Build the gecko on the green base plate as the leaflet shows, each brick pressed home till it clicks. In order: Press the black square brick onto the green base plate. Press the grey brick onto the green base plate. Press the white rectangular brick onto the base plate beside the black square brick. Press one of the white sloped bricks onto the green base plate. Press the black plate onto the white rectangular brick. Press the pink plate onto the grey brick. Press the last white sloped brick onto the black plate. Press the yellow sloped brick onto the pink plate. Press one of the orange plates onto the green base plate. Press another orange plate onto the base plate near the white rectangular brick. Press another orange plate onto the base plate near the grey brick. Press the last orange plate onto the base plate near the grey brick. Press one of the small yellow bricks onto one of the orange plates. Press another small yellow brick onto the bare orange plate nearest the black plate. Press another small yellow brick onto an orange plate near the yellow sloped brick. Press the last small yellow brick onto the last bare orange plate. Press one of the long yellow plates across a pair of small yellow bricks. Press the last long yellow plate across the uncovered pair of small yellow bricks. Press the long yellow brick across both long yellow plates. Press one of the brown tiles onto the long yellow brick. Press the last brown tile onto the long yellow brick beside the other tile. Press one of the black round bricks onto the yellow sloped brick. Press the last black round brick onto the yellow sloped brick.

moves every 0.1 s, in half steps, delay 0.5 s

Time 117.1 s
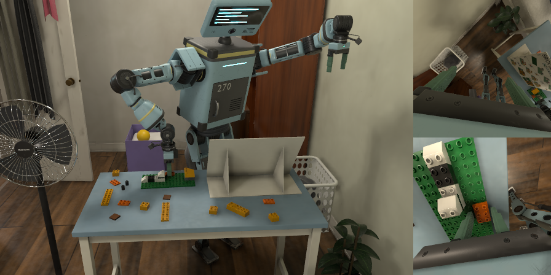C522 R452702631500600499489502599039e403587634 L655583671500600499423499436110e643562739

hold
hold
hold
R500502500
R500506500
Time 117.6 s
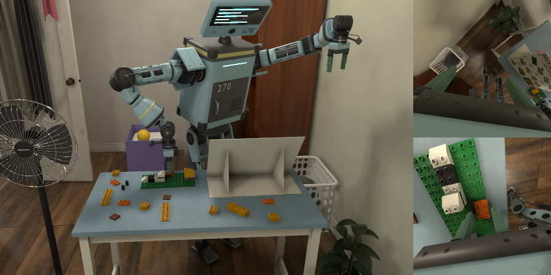C522 R452701631500600498489502599038e403586634 L655583671500600499423499436110e643562739

R500510500
R500512500
R500510500
R500510500
R500514500
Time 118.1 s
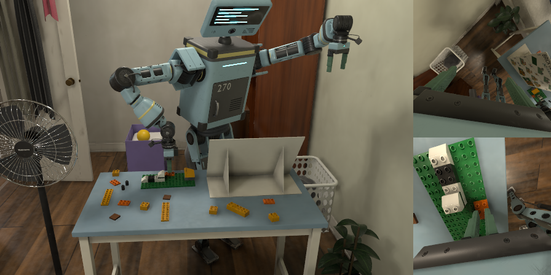C522 R452702631500600498489502599013e403587634 L655583671500600499423499436110e643562739

R500520500
R498522499
R500520500
R498518499
R500510500
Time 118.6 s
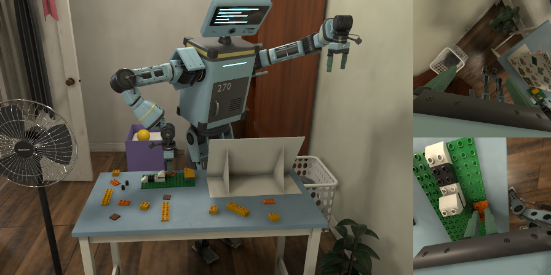C522 R452704631500600498489502599013e404588633 L655583671500600499423499436110e643562739

R500502500
R500500500
hold
hold
hold
R500474500
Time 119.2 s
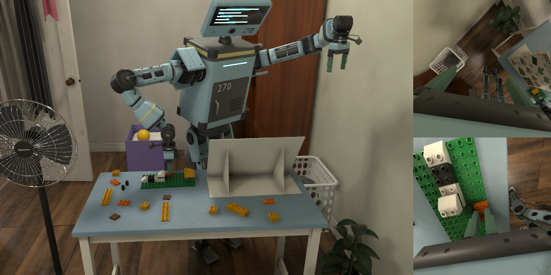C522 R452704631500600499489501599013e404588632 L655583671499600499423499436110e643562739

R499446497e476468535
R490428487500502500500
R481430474500504500539
R463454449500506500500
R450482426502506501500
